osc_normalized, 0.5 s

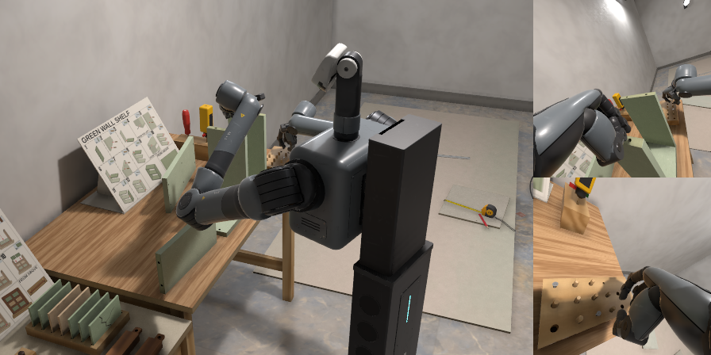R 648 -516 63, 0 -1 -100, 91 -40 1, 7, tips 18 30 107, 25 63 109, 6 44 75, -13 40 67. L 546 -136 342, 11 -32 -94, -81 52 -28, 0, tips 23 -43 81, 23 -47 124, 6 -44 75, -13 -40 67. Base. Camera -660 1115 1092, 57 -66 -48, -76 -65 -1

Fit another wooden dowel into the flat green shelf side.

[0.007, 0.012, -0.153, 0.000, 0.000, 0.000, 0.85, 0.000, 0.000, 0.000, 0.000, 0.000, 0.000, 0.000, 0.000, 0.000, 0.000, 0.000, 0.000, 0.000, 0.000, 0.000, 0.000, 0.000, 0.000, 1.00, 0.000, 0.000, 0.000, 0.000, 0.000, 0.000, 0.000, 0.000, 0.000, 0.000, 0.000, 0.000, 0.000, 0.000, 0.000]
